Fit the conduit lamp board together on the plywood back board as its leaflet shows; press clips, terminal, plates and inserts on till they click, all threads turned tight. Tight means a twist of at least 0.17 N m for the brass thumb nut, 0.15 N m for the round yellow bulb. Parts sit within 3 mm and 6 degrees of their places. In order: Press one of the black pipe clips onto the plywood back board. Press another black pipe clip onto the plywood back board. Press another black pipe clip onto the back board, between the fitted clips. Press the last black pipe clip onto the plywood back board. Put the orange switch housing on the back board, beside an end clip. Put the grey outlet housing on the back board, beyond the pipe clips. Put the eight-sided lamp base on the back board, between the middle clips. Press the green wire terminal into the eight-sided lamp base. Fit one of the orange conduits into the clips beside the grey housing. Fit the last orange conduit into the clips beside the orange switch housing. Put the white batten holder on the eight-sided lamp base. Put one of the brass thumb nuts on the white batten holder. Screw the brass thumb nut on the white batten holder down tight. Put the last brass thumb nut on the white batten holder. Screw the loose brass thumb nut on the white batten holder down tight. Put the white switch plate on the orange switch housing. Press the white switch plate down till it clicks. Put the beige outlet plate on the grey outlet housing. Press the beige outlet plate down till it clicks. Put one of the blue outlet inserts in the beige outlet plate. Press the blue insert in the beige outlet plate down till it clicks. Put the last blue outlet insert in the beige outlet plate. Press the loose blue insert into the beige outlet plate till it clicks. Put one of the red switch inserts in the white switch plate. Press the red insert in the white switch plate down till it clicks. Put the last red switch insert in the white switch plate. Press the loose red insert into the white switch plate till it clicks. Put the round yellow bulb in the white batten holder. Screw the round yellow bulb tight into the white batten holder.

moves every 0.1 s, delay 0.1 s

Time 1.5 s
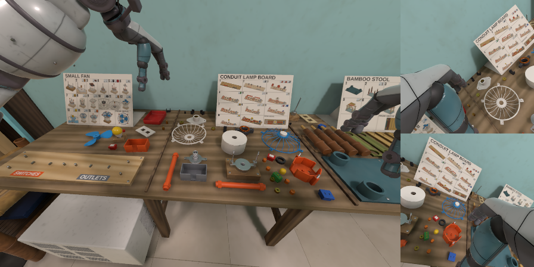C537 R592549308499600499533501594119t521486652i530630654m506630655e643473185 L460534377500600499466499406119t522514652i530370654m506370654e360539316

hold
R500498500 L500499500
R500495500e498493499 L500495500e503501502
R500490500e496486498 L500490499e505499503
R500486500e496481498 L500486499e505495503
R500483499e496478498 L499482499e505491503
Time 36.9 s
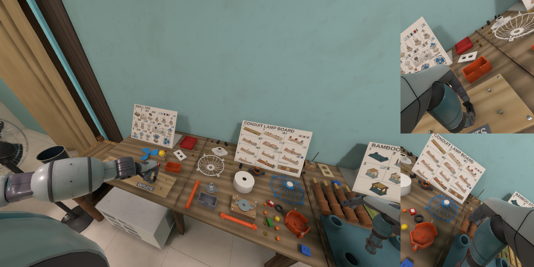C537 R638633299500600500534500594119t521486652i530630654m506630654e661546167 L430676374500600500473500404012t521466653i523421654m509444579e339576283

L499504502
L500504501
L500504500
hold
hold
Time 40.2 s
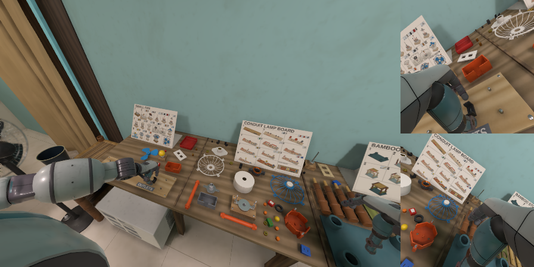C537 R638633299500600500534500594119t521486652i530630654m506630654e661546167 L430677374500600500473500404025t521474653i522411655m509446592e339576282

L500474500
L501466500
L501465500
L500472499499501500500
L500482500
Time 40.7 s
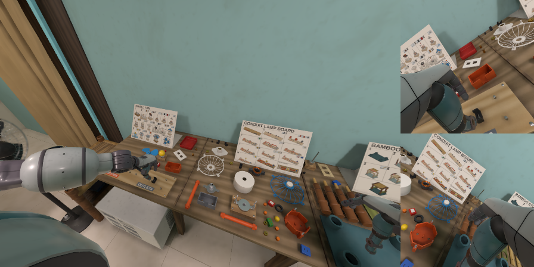C537 R638633299500600500534500594119t521486652i530630654m506630654e661546168 L430661375500600500473500404024t521473653i522411655m508446593e338557287

L500493500
hold
hold
hold
hold
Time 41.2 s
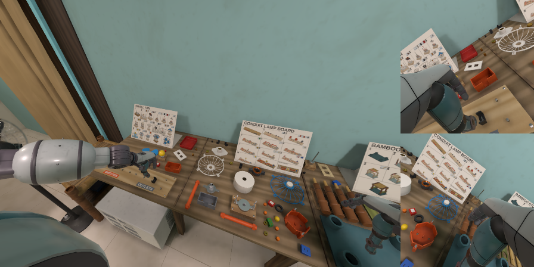C537 R638633299500600500534500594119t521486652i530630654m506630654e661546167 L430658375500600499472499404024t521473653i522411655m508446593e338554288

B501496500
B504490500
B507484500
L503499500 B510478500
B511472500
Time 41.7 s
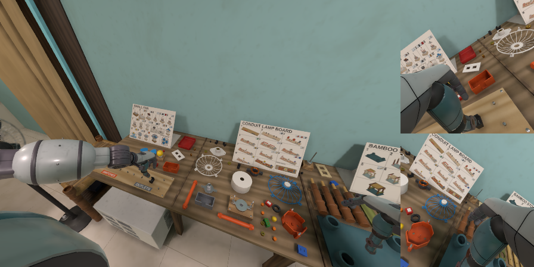C537 R639633299500600500534500594119t521486652i530630654m506630654e662546168 L430658375500600499472499404024t521473653i522411655m508446593e339553288

B513468500
B514467500
B514467500
B513467500
B512469500
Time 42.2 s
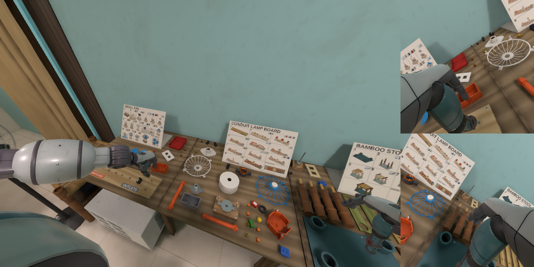C537 R638633299500600500534500594119t521486652i530630654m506630654e661546167 L430658374500600499472499404024t521473653i522411655m508446593e338554288

B511473500
B509478500
B507484500
B504491500
hold
